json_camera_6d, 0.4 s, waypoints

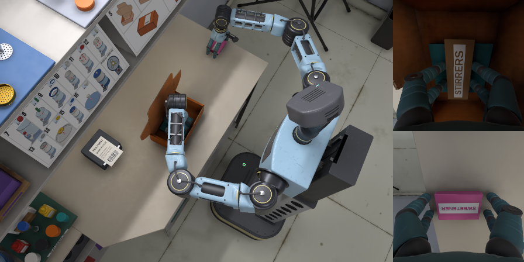R 100 -406 1715, -5 33 94, -52 79 -31, 99, tips 18 -57 131, 19 58 131, -19 58 131, -19 -58 131. L -83 -34 1556, -5 33 94, -89 -44 11, 40, tips 18 29 131, 19 -28 131, -19 -28 131, -19 28 131. Base. Camera 1491, 5 -33 -94
{"right": {"position": [0.100, -0.406, 1.715], "rotation": [0.850, 0.509, -0.138, -0.525, 0.793, -0.308], "gripper": 0.099, "thumb": [0.018, -0.057, 0.131], "index": [0.019, 0.058, 0.131], "middle": [-0.019, 0.058, 0.131], "ring": [-0.019, -0.058, 0.131]}, "left": {"position": [-0.083, -0.034, 1.556], "rotation": [-0.451, 0.835, -0.316, -0.891, -0.441, 0.109], "gripper": 0.040, "thumb": [0.018, 0.029, 0.131], "index": [0.019, -0.028, 0.131], "middle": [-0.019, -0.028, 0.131], "ring": [-0.019, 0.028, 0.131]}, "base": [0.000, 0.000, 0.000]}

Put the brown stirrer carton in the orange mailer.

{"right": {"position": [0.100, -0.406, 1.715], "rotation": [0.850, 0.509, -0.138, -0.525, 0.794, -0.307], "gripper": 0.062, "thumb": [0.018, -0.044, 0.131], "index": [0.019, 0.046, 0.131], "middle": [-0.019, 0.045, 0.131], "ring": [-0.019, -0.044, 0.131]}, "left": {"position": [-0.083, -0.034, 1.558], "rotation": [-0.451, 0.835, -0.315, -0.891, -0.440, 0.110], "gripper": 0.055, "thumb": [0.019, 0.037, 0.131], "index": [0.019, -0.037, 0.131], "middle": [-0.019, -0.037, 0.131], "ring": [-0.019, 0.037, 0.131]}, "base": [0.000, 0.000, 0.000]}
